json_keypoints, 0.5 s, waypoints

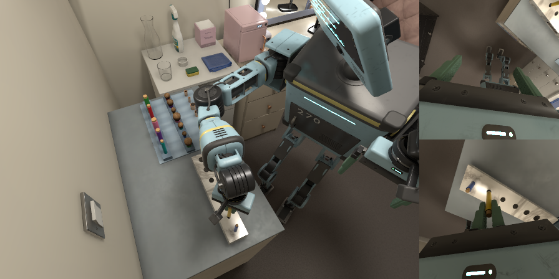R 558 -51 127, 0 0 -100, 33 -94 0, 12. L 362 180 343, 0 0 -100, 0 -100 0, 110. Base. Camera 758 58 818, -41 -40 -82, -69 73 -1
{"right": {"points": [558.1, -51.0, 246.9, 552.9, -36.2, 126.9, 563.5, -66.1, 127.0]}, "left": {"points": [362.3, 179.8, 463.2, 362.0, 114.8, 343.2, 362.0, 244.8, 343.3]}, "base": [0.0, 0.0, 0.000]}

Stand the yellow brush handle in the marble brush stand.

{"right": {"points": [557.5, -51.6, 230.8, 554.2, -42.4, 110.8, 560.9, -61.2, 110.9]}, "left": {"points": [362.2, 180.1, 463.3, 362.0, 115.0, 343.3, 361.9, 245.0, 343.3]}, "base": [-0.1, 0.0, 0.000]}
